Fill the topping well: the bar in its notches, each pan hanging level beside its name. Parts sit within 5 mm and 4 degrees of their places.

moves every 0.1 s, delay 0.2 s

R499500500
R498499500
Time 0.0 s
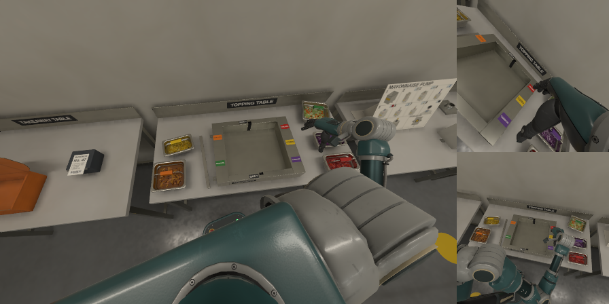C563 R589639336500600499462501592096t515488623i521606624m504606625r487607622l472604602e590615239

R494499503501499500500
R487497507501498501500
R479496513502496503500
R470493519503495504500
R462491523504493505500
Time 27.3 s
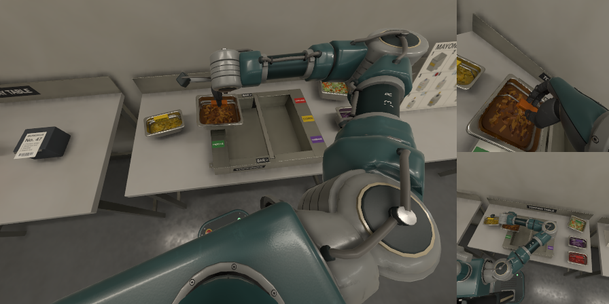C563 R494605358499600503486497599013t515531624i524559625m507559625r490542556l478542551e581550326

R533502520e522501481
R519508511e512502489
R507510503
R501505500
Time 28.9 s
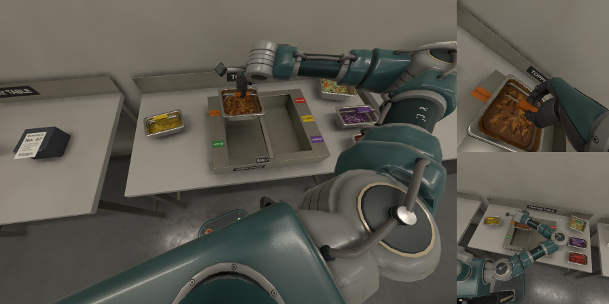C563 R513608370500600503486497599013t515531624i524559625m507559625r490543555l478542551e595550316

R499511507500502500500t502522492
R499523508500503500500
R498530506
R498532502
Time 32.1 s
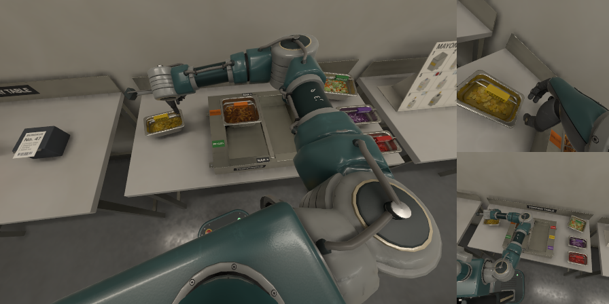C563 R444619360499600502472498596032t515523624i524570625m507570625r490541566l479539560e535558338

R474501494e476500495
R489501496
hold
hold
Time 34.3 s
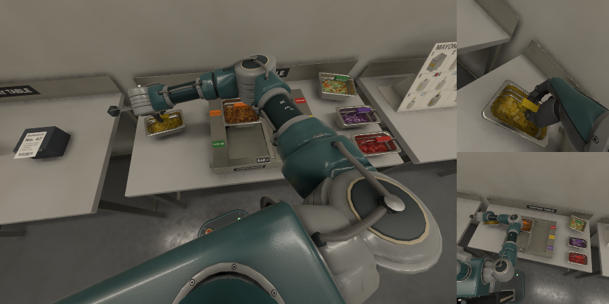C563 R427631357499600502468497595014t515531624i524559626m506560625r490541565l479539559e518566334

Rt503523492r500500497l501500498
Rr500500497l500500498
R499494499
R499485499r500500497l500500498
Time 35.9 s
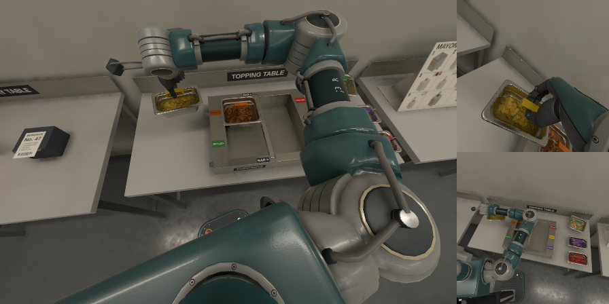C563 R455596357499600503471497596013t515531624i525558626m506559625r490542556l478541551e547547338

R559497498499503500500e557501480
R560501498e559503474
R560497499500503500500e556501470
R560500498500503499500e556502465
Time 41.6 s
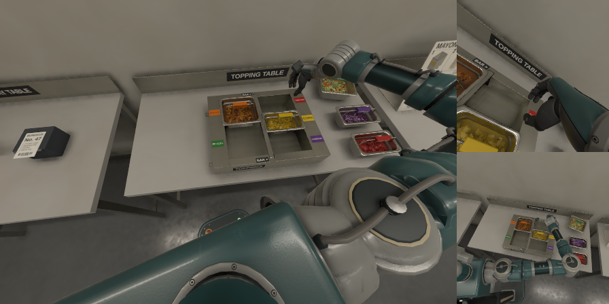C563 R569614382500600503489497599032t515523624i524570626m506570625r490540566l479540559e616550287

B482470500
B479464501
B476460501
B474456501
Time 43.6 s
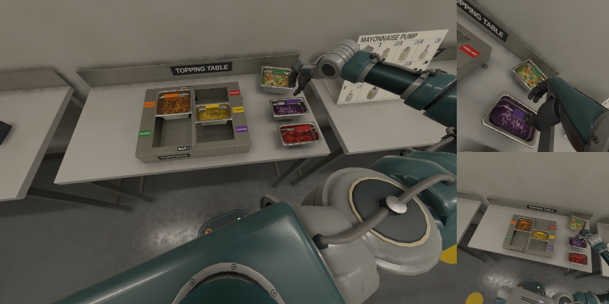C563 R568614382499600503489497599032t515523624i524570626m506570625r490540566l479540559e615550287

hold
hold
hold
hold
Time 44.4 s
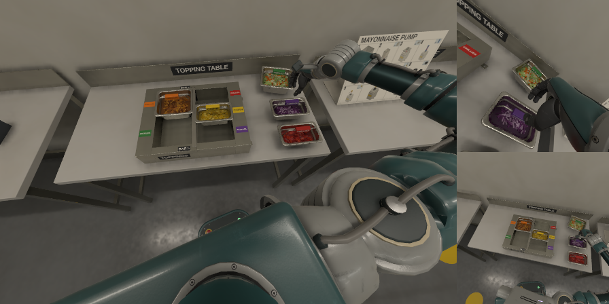C563 R569615382499600503489497599032t515523624i524570626m506570625r490540566l479540559e616550287

R505530497t500505500i500494500m500495500
R501524498t500505500i500494500
R499514498t500505500i500493500m500495500
Rt500504500i500494500m500495500
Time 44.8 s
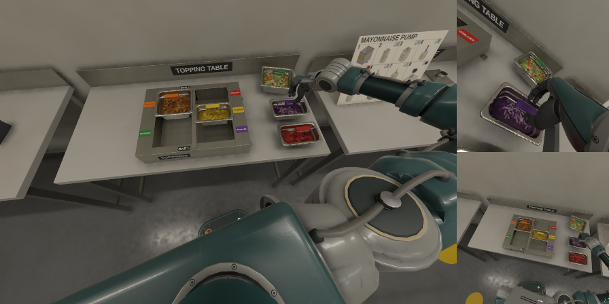C563 R572627381499600503490497599026t515526624i524567626m506567625r490540566l479540559e615550287

Rt500504500m500495500
Rt500504500i500499499m500495500
Rt500503499i499495498m500499499
Rt501512496i499491497m500495497r500500498l500500498
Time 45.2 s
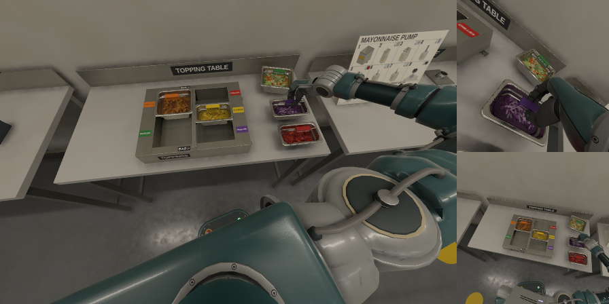C563 R572630380499600503490497599016t515531625i524561626m506562625r490540566l479540559e615551288

Rt502520493i498487496m499491495r500500497
Rt502522492i498487496m499490496r500500497l501500497
Rt502522492r500500497
Rr500500497l501500498
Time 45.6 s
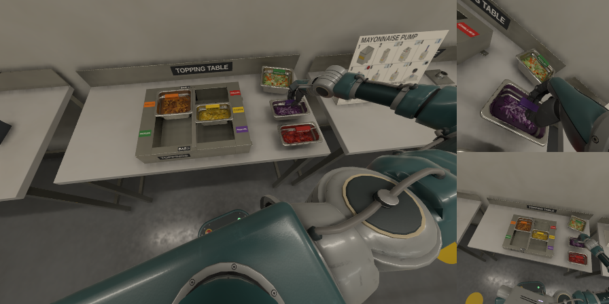C563 R572631380499600503490497599013t515532624i524560626m506560625r490540564l479540558e615551288

Rr500500497l500500498
R499494499r500500497l500500498
R499485499
R496470498r500501497l500501498
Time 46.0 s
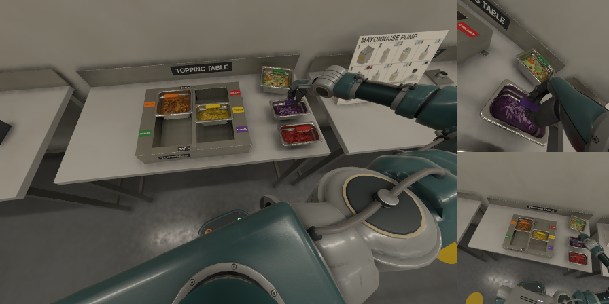C563 R572630380499600503490497599013t515532624i524559626m506560625r490540560l479540555e615551288

R491456495
R482448491
R471450486t503522492r499501499l500501498
R459460482
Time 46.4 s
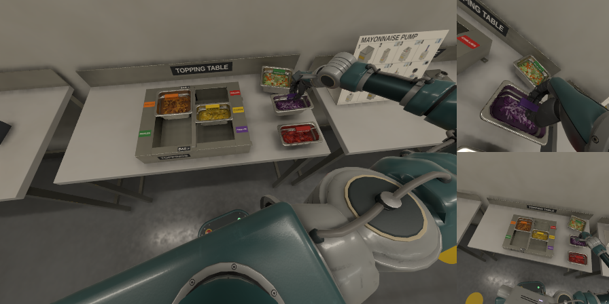C563 R570618379499600503490497599013t515532624i524559626m506560625r490541557l479541552e616550285

R450473478
R446485476r500502499
R444493475500499500500
R443498475
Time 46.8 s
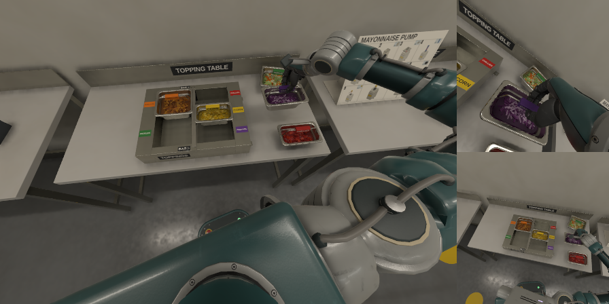C563 R554604372500600503490497599013t515532624i524559626m506560625r490542556l478542551e616549286

R443499474
R443500474e479504536
R443499474e474502539
R443499475500499500500e468503541
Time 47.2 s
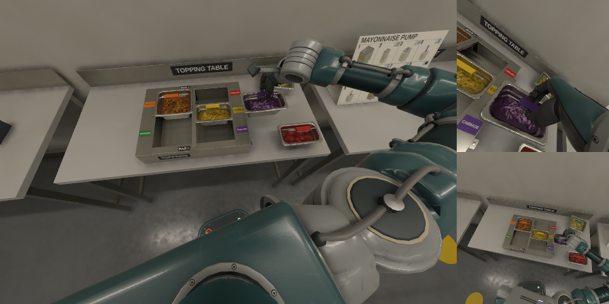C563 R534603364500600503489497599013t515532624i524559626m506560625r490543556l478542551e611551297

R443499475e463504542
R443499475499499500500
R444499475
R447500475
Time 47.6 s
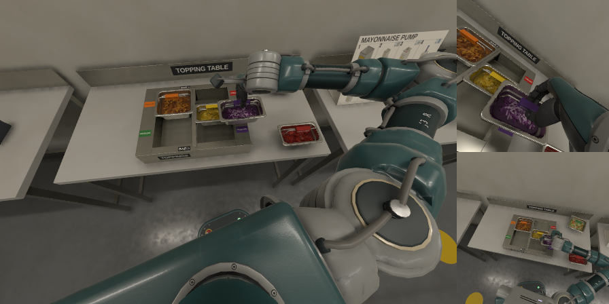C563 R509604353499600503489496599013t515532624i524559626m506560625r490543556l478542551e598553313

R453500478500499500500
R465503484e463505519
R480509490e479503510
R492510495
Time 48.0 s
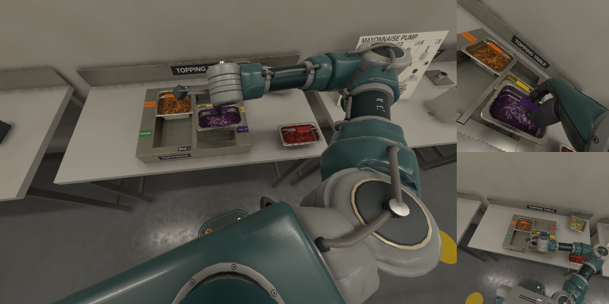C563 R492604344500600503488497599013t515532624i524559626m506560625r490543556l478542551e578556328

R498506497
hold
Rt504522491i497487495
R499499499
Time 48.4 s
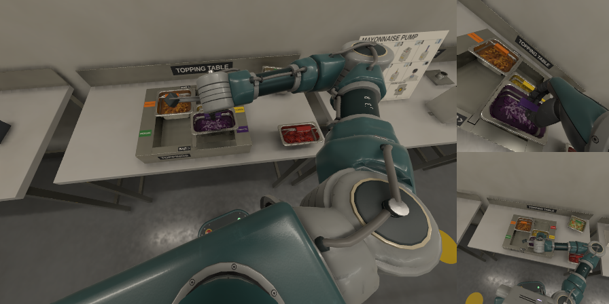C563 R486607342499600503488497599013t515532624i524559626m506560625r490543556l478542551e572557331

hold
hold
hold
R500505498500502500500
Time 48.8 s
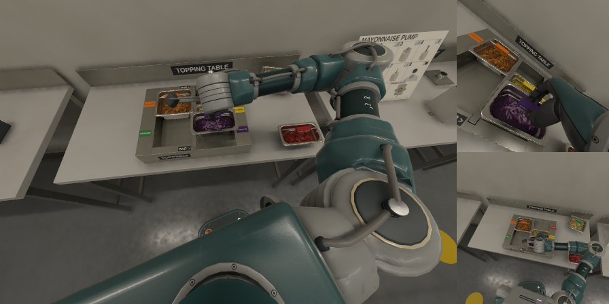C563 R486607342499600503487497599013t515532624i524559626m506560625r490543556l478542551e572557331

R500514497500504500500
R501525496
R501531497501502499500
R501531497
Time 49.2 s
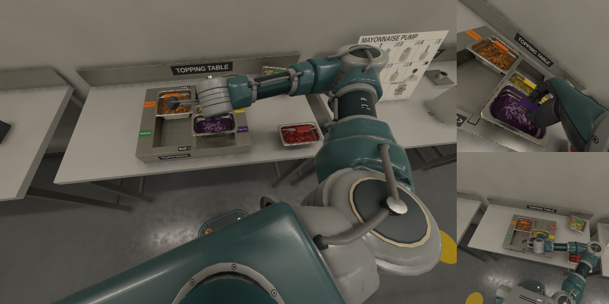C563 R486611342499600503491497600013t515532624i524559626m506560625r490543556l478542551e571558331

R501528498t503517495i498490497m500493497
R501521498t501506499i499497499m500497499e502507498
R500515498t500499500i500501500m500501500
R500507499500500500500
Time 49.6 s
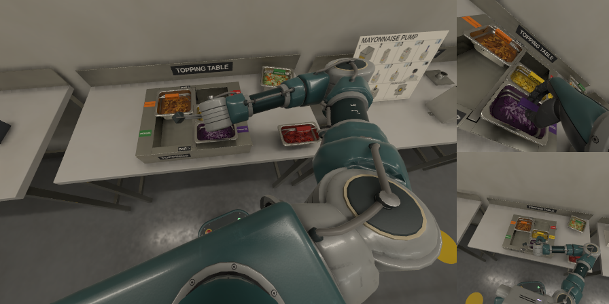C563 R487624341500600503492497600013t515532624i524559626m506560625r490543556l478542551e570565330

Rt500498500i500502500m500501500
Rt500498500i500502500m500502500
Rt500495500i500507500m500506500r500499501l500499501
Rt500494500i500509500m500508500r500500503
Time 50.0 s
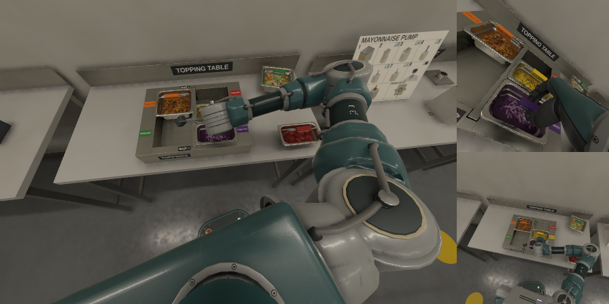C563 R487626341500600503492497600018t515530624i524562626m506563625r490543556l478542551e570566330

Ri500506499m500506500r500499504l500499504
Rr500497505
R500497499r500498506l501499506
R502487499
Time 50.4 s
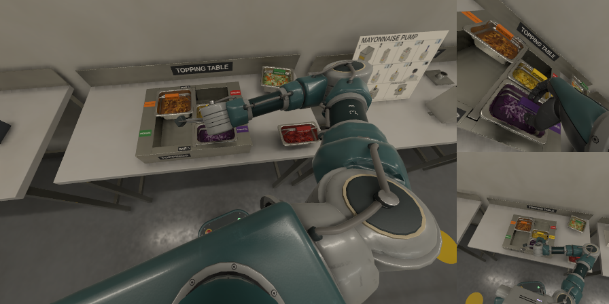C563 R487626341500600503492497600031t515524624i524570625m506570625r490542559l478540553e570566330

R508478499r500500503l501499504
R524477499r500500502
R541484498l500500501
R554492499500499500500
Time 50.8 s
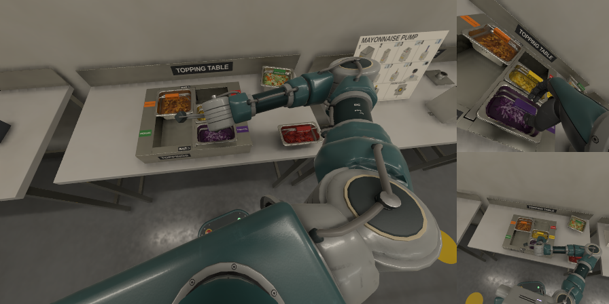C563 R490621341500600503492497600032t515524624i524570625m506571625r490540565l479539559e572564330

R560498499e564483454
R561501500500499500500
R560501500500499500500
R560502499
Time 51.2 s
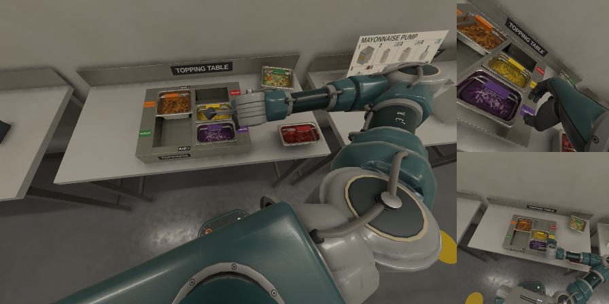C563 R511618342500600503491497600032t515523624i524570625m506571625r490540566l479539559e593559317

R561502499500499500500
R561502499
R561501500
R560501500500499500500e519482435
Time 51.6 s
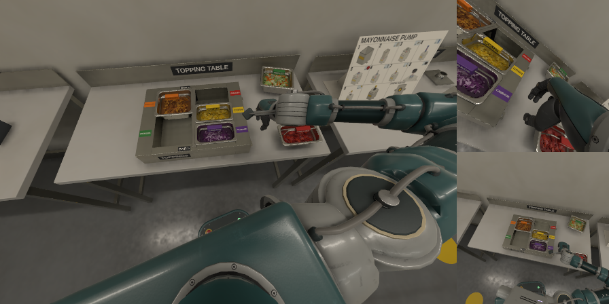C563 R535619342500600503489497599032t515523624i524570625m506571625r490540566l479539559e613552293

R561501500e512485439
R561501500501499500500
R558501500
R547500500
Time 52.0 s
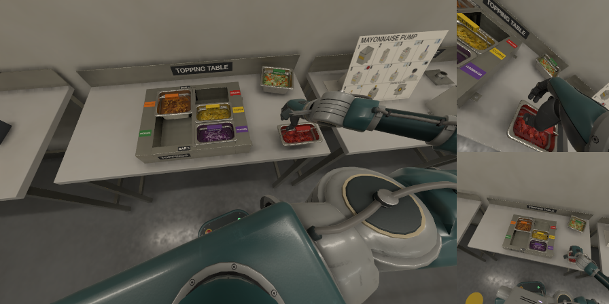C563 R560620343499600503488497599032t515523624i524570625m506571625r490540566l479539559e621545267

R533500500
R517500500
hold
hold
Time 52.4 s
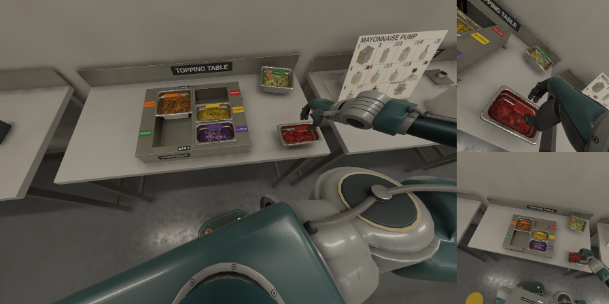C563 R577620343499600503487497599032t515523624i524570625m506571625r490540566l479539559e622538254

R498500500
hold
hold
hold
hold
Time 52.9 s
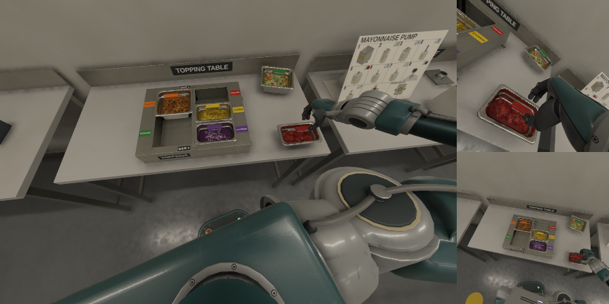C563 R578620344499600503488497599032t515523624i524570625m506571625r490540566l479539559e622537254

hold
R498501499
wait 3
R495509500
R492518500t500502500i500498500m500497500
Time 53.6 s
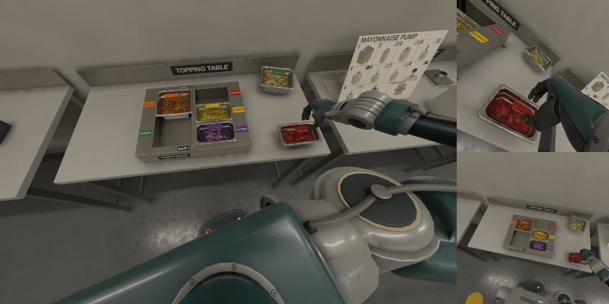C563 R578620343499600503488497599032t515523624i524570625m506571625r490540566l479539559e622538254

R493525500t500504500i500496500m500495500
R497523500t500504500i500496500m500495500
R499515499t500504500i500496500m500495500
R499506499t500503500i500496500m500495500
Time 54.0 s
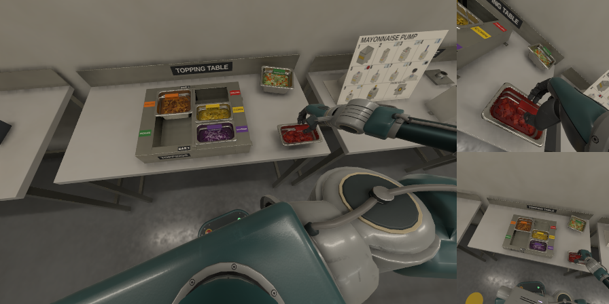C563 R576628344500600503487497599026t515526624i524567625m506567625r490540566l479539559e622540257

Rt500503500i500496500m500495500
Rt500503500i500496500m500494500
Rt499503500i500496500m500499499
Rt499499500i500495500m500500499
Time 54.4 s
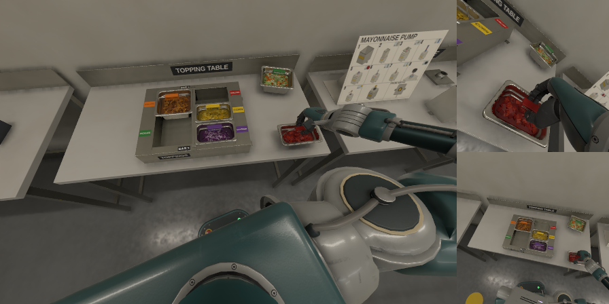C563 R576630344499600503487497599017t516530624i524562625m506562626r490540566l479539559e622542259

Rt500503499i500499499m500496498
Rt501512496i499495498m499491497r500500498l500500498
Rt502521493i498492497m499489496r500500497l501500497
Rt502523492i498491497m499488495r500500497
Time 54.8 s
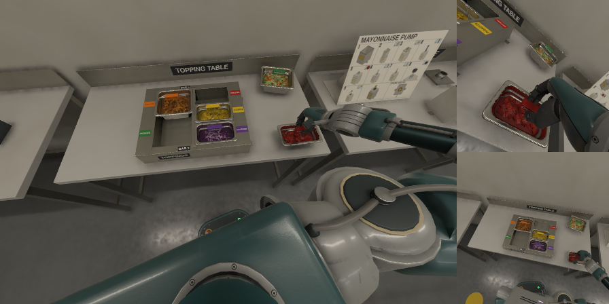C563 R576630344500600503488497599015t515530624i524560625m506560625r490540566l479539559e622542259

Rr500500497l501501497
Rr500500497
Rr500500497l500500498
R500499500r500500497l500500498
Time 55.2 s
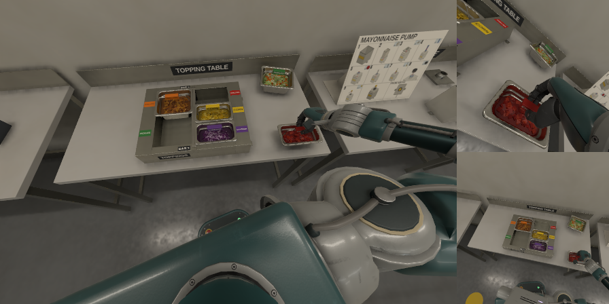C563 R576630343500600503487497599013t515532624i523560625m506559625r490540562l479540556e622542259

hold
Rr500501497l500501498
R499499500
hold
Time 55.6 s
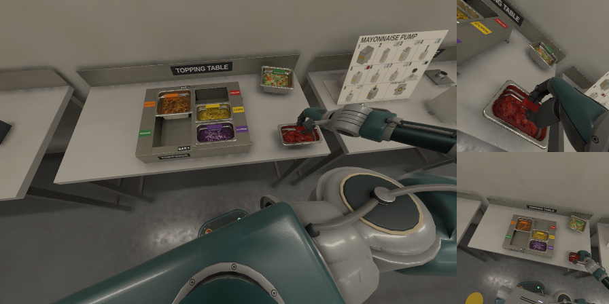C563 R576630344500600503488497599013t515532624i523560625m506559625r490540559l479540553e622542259

Rr499501499l500501499
R499494499e500499497
R499485499e500496493
R498470500i499491497r500502499e500492487
R495454501e499488485
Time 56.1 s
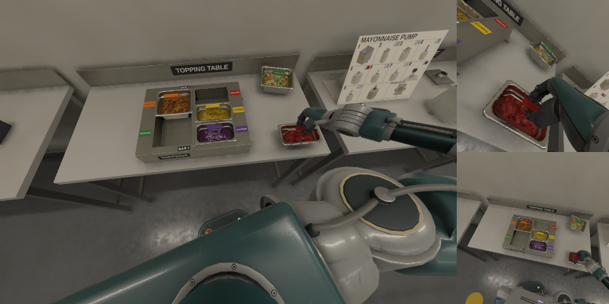C563 R576630344500600503488497599013t515532624i523560625m506559625r490542557l478542551e622542259

R489445504
R481443508
R470450514
R460459521
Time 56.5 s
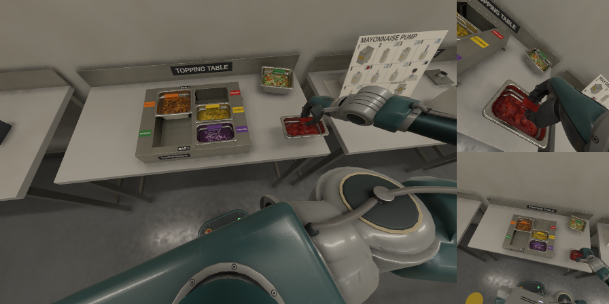C563 R574614345500600503488497599013t515532624i524560625m506559625r490543556l478542551e622538254

R452471526500499500500
R448482528
R446490528
R445495528
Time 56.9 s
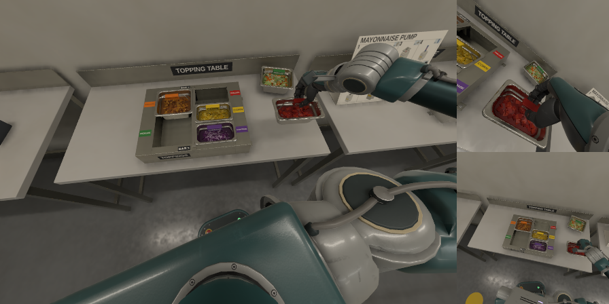C563 R560598352500600503487497599013t515532624i524560625m506559625r490543556l478542551e621541266

R445498529
R445499529
R445499528e463517557
R445498527
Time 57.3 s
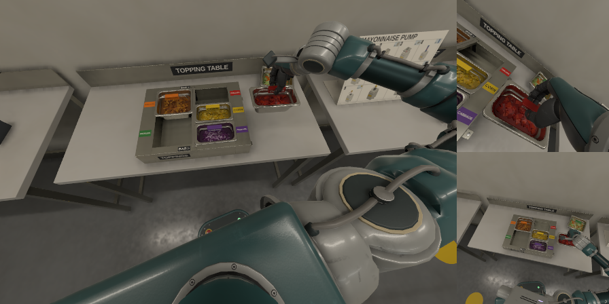C563 R539596363500600503487497599013t515532624i524560625m506559625r490543556l478542551e613550293

R445497527
R445498528
R445498528
R446498528
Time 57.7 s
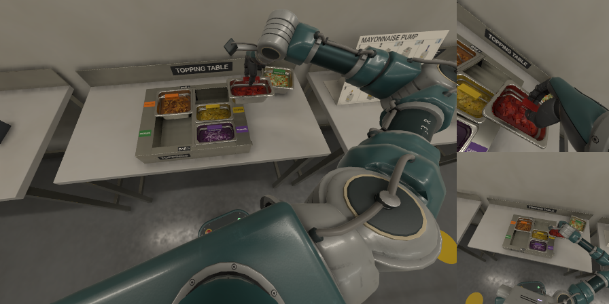C563 R517596375500600503487497599013t515532624i524560625m506559625r490543556l478542551e597556314

R446498528e448503530
R446499528e447500526
R451505525
R460516520
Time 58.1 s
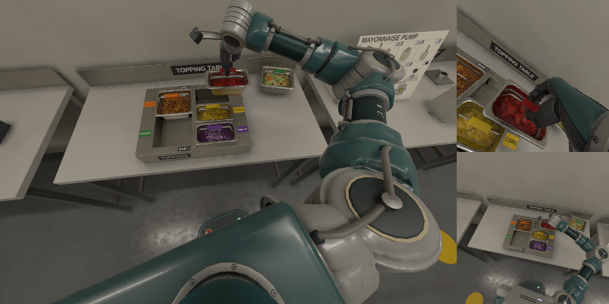C563 R495596386500600503487497599013t515532624i524560625m506559625r490543556l478542551e576560329

R474524513
R487526506
R496519501
hold
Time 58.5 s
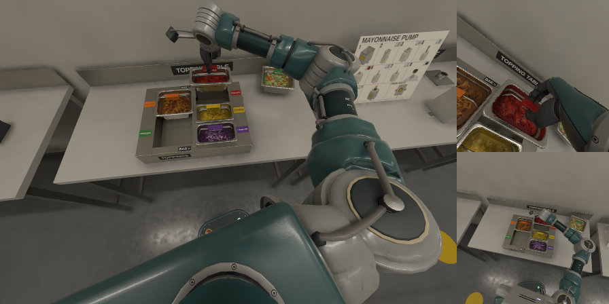C563 R479602395500600503487497599013t515532624i524560625m506559625r490543556l478542551e559562334

hold
hold
hold
hold
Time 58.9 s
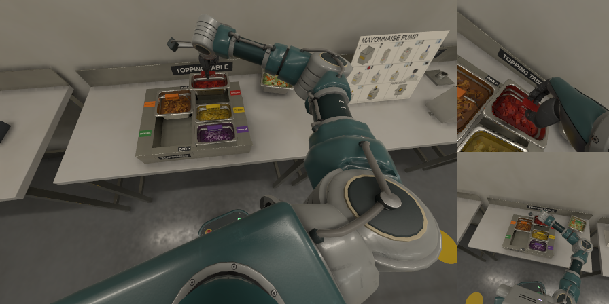C563 R478607395500600503487497599013t515532624i524560625m506559625r490543556l478542551e558564334

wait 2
R500498497
hold
Rt501521492m500488494
hold
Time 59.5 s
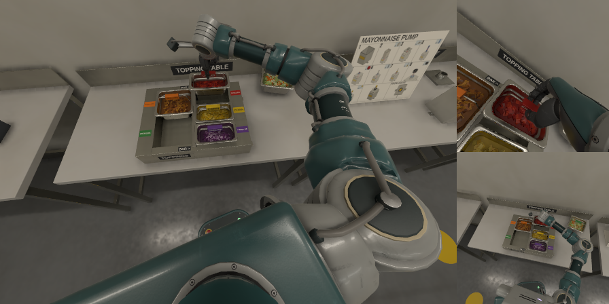C563 R478607395500600503487497599013t515532624i524560625m506559625r490543556l478542551e558564334

hold
R501506498500499500500
R502514498500498500500
R503526499
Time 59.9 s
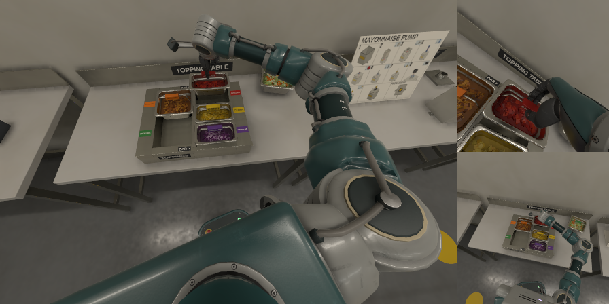C563 R478607395500600503487497599013t515532624i524560625m507559625r490543556l478542551e558564334

R502532500500499500500
R501533499e500512497
R500528499t501516495i498493498m499491496e499509498
R500521499t500505499i499498499m500497499
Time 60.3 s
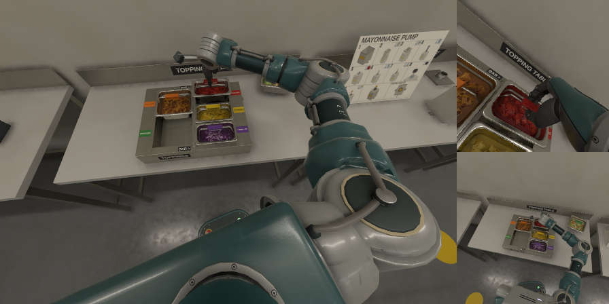C563 R479618395500600503485497599013t515532624i524560625m507559625r490543556l478542551e559569333

R500515499t500499500i500501500m500501500
R500506499t500499500i501501500
Rt500499500i501502500m500502500
R500501499t500498500i500502500m500502500
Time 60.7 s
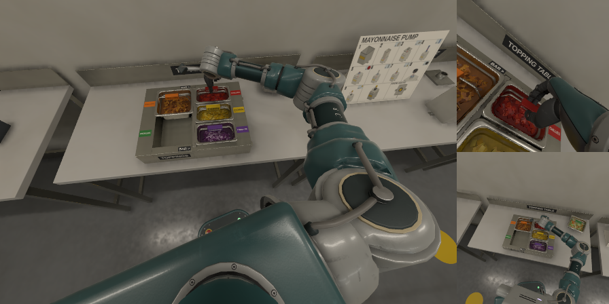C563 R479626396499600503485497599016t515530624i524561625m507560626r490543556l478542551e559572332

Rt500495500i500506500m500507500r500499501l500499501
Rt500493500i500507500m500509500r500500503l500500503
Rt500496500i500506500r500499504l500499503
Rr500498507l501497504
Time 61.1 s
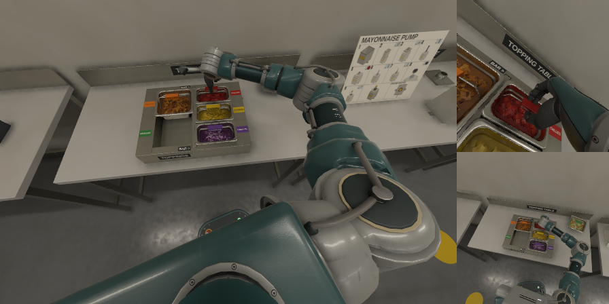C563 R479627396499600503485497599024t515526624i524566625m507566626r490543557l478541552e559572332

R500492498l501498504
R500481499r500500503l500500502
R507472502r500500502l500500502
R520469507500502500500
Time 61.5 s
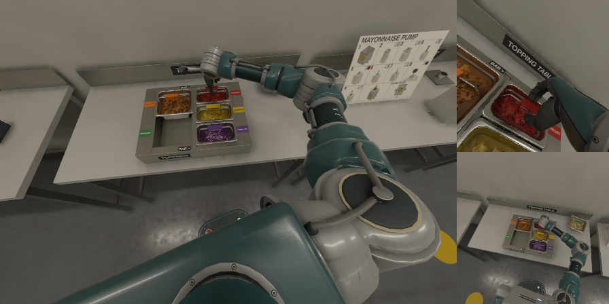C563 R479625396499600503485497599032t515523624i524570625m507571626r490541564l479539557e559572332

R536474513500504500500l501500502
R548485518500505500500r500499501e527489493
R554496521500506500500e528491491
R556498523500506500500
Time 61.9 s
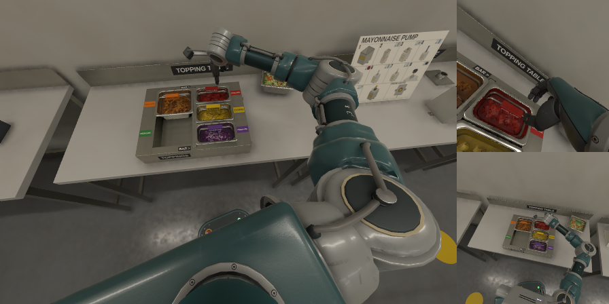C563 R489614400499600503488497599032t515523624i524570625m507571626r490541565l479539559e564568332

R556499522500506500500
R556498521500506499500
R556498522501506499500
R556498522501506500500
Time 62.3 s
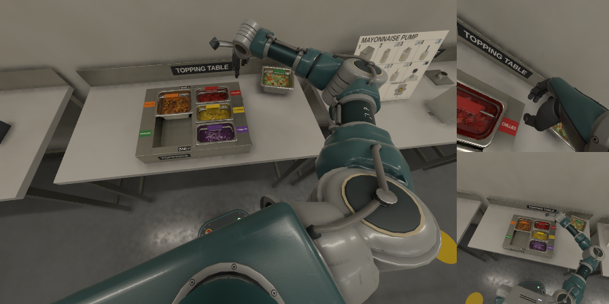C563 R511614409500600503496497600032t515523624i524570625m507571626r490540566l479539559e575565328

R556499522500506500500e513494493
R556498522500506500500
R556498522500506500500
R556498521501506500500
